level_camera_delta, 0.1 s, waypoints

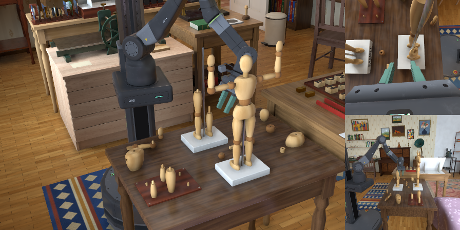R 168 744 1466, -44 87 -24, -49 0 87, 40. Base. Camera 1638, -2 46 89, 100 5 0

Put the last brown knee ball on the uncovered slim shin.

R516514462500500500506 B500501500
